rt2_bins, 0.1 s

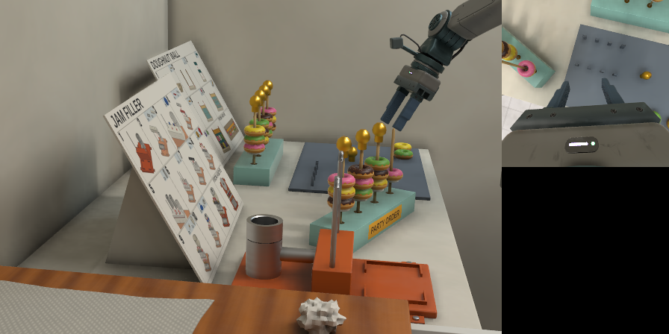R 461 -48 149, 50 5 -87, 10 -99 0, 62. Base. Camera 923 1522 485, -9 -96 -27, -100 9 2

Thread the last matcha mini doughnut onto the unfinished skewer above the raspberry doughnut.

0 122 111 125 128 129 129 112 128 128 128
